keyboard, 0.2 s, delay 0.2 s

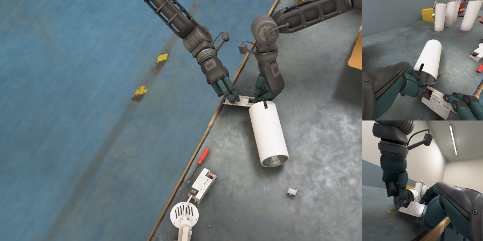R 62 1319 819, 48 62 -62, -1 -70 -72, 34, tips 15 22 124, 23 71 125, 6 71 124, -10 43 56. L 130 1316 802, -41 90 -15, -66 -18 73, 0, tips 8 -46 124, 17 -49 125, 6 -45 64, -10 -43 56. Base. Camera 1352, -7 87 49, 100 8 0

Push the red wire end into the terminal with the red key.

R> x15 L> thumb -1 3 1 index 0 -4 2 middle 0 1 2 ring 0 1 1
